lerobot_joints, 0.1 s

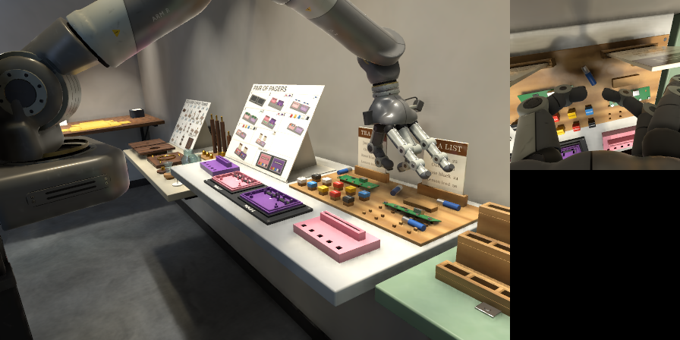R joints 26 55 13 66 -42 67 87, 725 -273 64, 2 -17 -99, -37 -92 15, 24, tips 0 -25 158, 30 124 157, 0 22 160, -30 124 157. Torso joints 783. Base. Camera -45 -681 327, 61 74 -29, 76 -65 -7
{"j1.pos": 26.3, "j2.pos": 55.2, "j3.pos": 13.4, "j4.pos": 66.2, "j5.pos": -42.1, "j6.pos": 67.1, "j7.pos": 86.8, "grip.pos": 15, "thumb_x.pos": 0.0, "thumb_y.pos": -25.0, "thumb_z.pos": 157.9, "index_x.pos": 30.3, "index_y.pos": 124.5, "index_z.pos": 157.3, "middle_x.pos": 0.0, "middle_y.pos": 21.8, "middle_z.pos": 159.5, "ring_x.pos": -30.3, "ring_y.pos": 124.5, "ring_z.pos": 157.2, "t1.pos": 783.4, "forward.pos": 0.0, "left.pos": 0.0, "turn_left.pos": 0.0}

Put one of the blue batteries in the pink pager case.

{"j1.pos": 25.8, "j2.pos": 57.8, "j3.pos": 13.6, "j4.pos": 64.7, "j5.pos": -42.4, "j6.pos": 65.0, "j7.pos": 86.6, "grip.pos": 15, "thumb_x.pos": 0.0, "thumb_y.pos": -24.7, "thumb_z.pos": 157.7, "index_x.pos": 30.3, "index_y.pos": 125.1, "index_z.pos": 156.7, "middle_x.pos": 0.0, "middle_y.pos": 22.2, "middle_z.pos": 159.7, "ring_x.pos": -30.3, "ring_y.pos": 125.1, "ring_z.pos": 156.7, "t1.pos": 783.5, "forward.pos": 0.2, "left.pos": 0.0, "turn_left.pos": 0.0}
